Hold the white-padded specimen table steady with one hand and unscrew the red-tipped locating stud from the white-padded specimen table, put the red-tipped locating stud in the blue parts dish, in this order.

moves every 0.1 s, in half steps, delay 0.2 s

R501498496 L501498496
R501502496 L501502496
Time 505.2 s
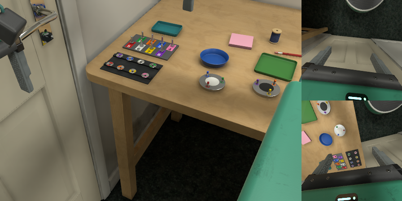C543 R526568403500600501447501415110e615520374 L441574324500600500447500415110e404532240

R501512496e497516504 L500514498e502516502
R500528498e498532502 L500528498e502532502
R500542498e498544502 L500542498e502546502
R500550498e499550504 L500550498e500552502
R501552496e499550504 L501554496e498552502
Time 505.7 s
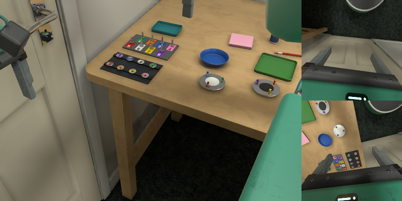C543 R526574403500600500447500415110e615525374 L441580324500600500447500415110e404537240

R503548496e499548504 L501550496e500550502
R503542496e498544502 L501542496e500546502
R500540498e497544504 L500540498e502546502
R500540498e497544504 L500542498e502544502
R500540498e497544504 L500542498e502544502
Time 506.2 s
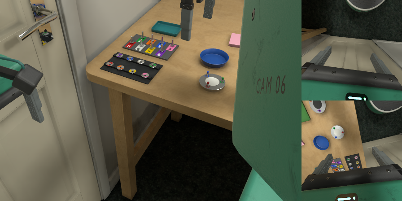C543 R526587403500600500447501415110e615538374 L441593323500600500447500415110e403550240

R501540496e498544502 L503540496e502544502
R501536496e498542502 L503536496e502544502
R502528498e496538499 L500528498e502538502
R502514498e496522501 L500514498
R501502496
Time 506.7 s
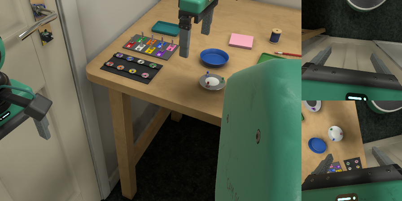C543 R526596403500600500447501415110e615547374 L441603323500600500447500415110e403559240

hold
hold
hold
R504502501500494500488 L511504504501494494460
R507506503500490500500 L524510511503488486460
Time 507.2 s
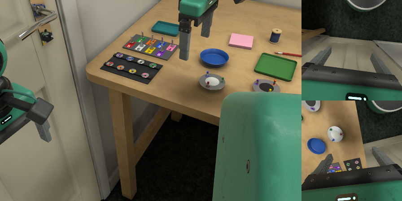C543 R526598403500600500447501415110e615549374 L441604324500600500447500415110e404562240

R513508507500484500500 L537516519504484478460
R515510507502480500500 L544520525505480472460
R515512507502476500500 L550520526506476471460
R515512507500476500500 L550520528506476469460
R517512507500478500500 L551518530506476469470
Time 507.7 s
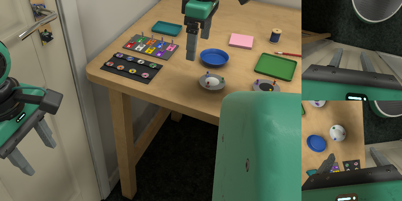C543 R529600405500600501461501408098e617554374 L451609329519598505463512408030e403569243

R517512507500478500500 L549516532506476471500
R517512505500478500500 L549514532506478471500e500540512
R515512507500478500500 L547516531506478469500e500544512
R515514507500478500500 L547516533506476469500e499546508
R515514507502478500500 L547514533506476471500
